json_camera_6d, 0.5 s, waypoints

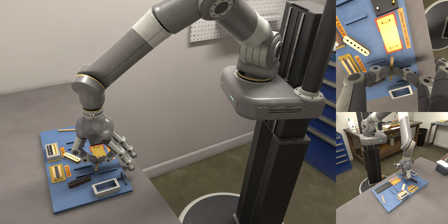R -226 160 980, -4 86 50, 100 0 8, 0, tips 0 -14 158, 30 113 166, 0 10 161, -30 108 169. Base. Camera 1566, 4 -86 -51
{"arm": {"position": [-0.226, 0.160, 0.980], "rotation": [-0.070, -0.503, 0.861, 0.997, 0.003, 0.083], "gripper": 0.000, "thumb": [0.000, -0.014, 0.158], "index": [0.030, 0.113, 0.166], "middle": [0.000, 0.010, 0.161], "ring": [-0.030, 0.108, 0.169]}, "base": [0.000, 0.000, 0.000]}

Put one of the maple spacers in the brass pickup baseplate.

{"arm": {"position": [-0.245, 0.116, 1.031], "rotation": [-0.355, -0.484, 0.800, 0.932, -0.114, 0.344], "gripper": 0.000, "thumb": [0.000, -0.011, 0.157], "index": [0.030, 0.107, 0.170], "middle": [0.000, 0.005, 0.158], "ring": [-0.030, 0.105, 0.171]}, "base": [0.000, 0.000, 0.000]}
